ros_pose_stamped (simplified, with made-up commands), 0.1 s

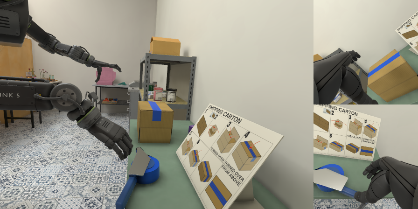R 304 -386 933, 35 24 -91, 57 -82 0, 42, tips 13 12 104, 18 67 105, 3 67 105, -10 67 103, -23 69 92. L 480 95 1109, 41 -15 -90, -84 32 -44, 81, tips 13 31 89, 17 -110 89, 3 -111 91, -10 -111 87, -26 -105 70. Base. Camera 89 -812 1165, 62 76 -20, 78 -62 6
right_pose: {position: {x: 0.3035, y: -0.3864, z: 0.9328}, orientation: {x: -0.931, y: -0.294, z: -0.207, w: 0.066}}
right_gripper: {position: 0.0424}
right_thumb: {thumb_x: 0.0127, thumb_y: 0.0117, thumb_z: 0.1043}
right_index: {index_x: 0.0178, index_y: 0.0666, index_z: 0.1055}
right_middle: {middle_x: 0.0034, middle_y: 0.0668, middle_z: 0.1051}
right_ring: {ring_x: -0.0102, ring_y: 0.0668, ring_z: 0.1025}
right_little: {little_x: -0.0233, little_y: 0.0687, little_z: 0.0920}
left_pose: {position: {x: 0.4800, y: 0.0949, z: 1.1089}, orientation: {x: -0.552, y: 0.802, z: -0.184, w: 0.130}}
left_gripper: {position: 0.0806}
left_thumb: {thumb_x: 0.0127, thumb_y: 0.0312, thumb_z: 0.0889}
left_index: {index_x: 0.0174, index_y: -0.1100, index_z: 0.0895}
left_middle: {middle_x: 0.0034, middle_y: -0.1110, middle_z: 0.0905}
left_ring: {ring_x: -0.0105, ring_y: -0.1107, ring_z: 0.0874}
left_little: {little_x: -0.0261, little_y: -0.1054, little_z: 0.0695}
base: {forward: 0.0000, left: 0.0000, turn_left: 0.000}

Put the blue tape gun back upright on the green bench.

right_pose: {position: {x: 0.3043, y: -0.3865, z: 0.9325}, orientation: {x: -0.931, y: -0.294, z: -0.206, w: 0.066}}
right_gripper: {position: 0.0423}
right_thumb: {thumb_x: 0.0128, thumb_y: 0.0116, thumb_z: 0.1043}
right_index: {index_x: 0.0177, index_y: 0.0668, index_z: 0.1055}
right_middle: {middle_x: 0.0034, middle_y: 0.0663, middle_z: 0.1051}
right_ring: {ring_x: -0.0103, ring_y: 0.0666, ring_z: 0.1025}
right_little: {little_x: -0.0232, little_y: 0.0685, little_z: 0.0920}
left_pose: {position: {x: 0.4810, y: 0.0948, z: 1.1085}, orientation: {x: -0.553, y: 0.803, z: -0.184, w: 0.128}}
left_thumb: {thumb_x: 0.0125, thumb_y: 0.0312, thumb_z: 0.0888}
left_middle: {middle_x: 0.0035, middle_y: -0.1110, middle_z: 0.0904}
left_ring: {ring_x: -0.0106, ring_y: -0.1104, ring_z: 0.0875}
left_little: {little_x: -0.0263, little_y: -0.1059, little_z: 0.0694}
base: {forward: -0.0170, left: -0.0279, turn_left: 0.052}
